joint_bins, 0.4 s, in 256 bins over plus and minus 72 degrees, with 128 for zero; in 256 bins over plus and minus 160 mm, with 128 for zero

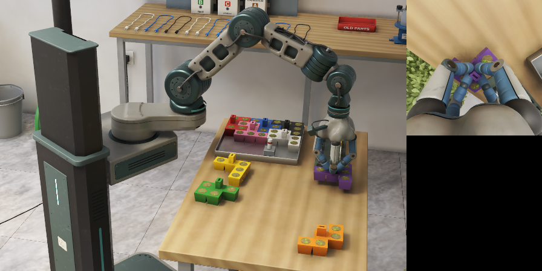R joints 39 26 36 84 0 59 -100, 378 -516 863, 1 -1 -100, 82 58 0, 17, tips 0 -15 157, 14 0 157, 0 21 157, -16 0 157. Torso joints 539. Base. Camera -1010 -1463 1740, 61 66 -43, 74 -68 1

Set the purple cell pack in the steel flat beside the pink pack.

115 140 110 137 127 137 172 2 128 131 125 123 128 124 128 123 124 133 128 124 128 128 128 128
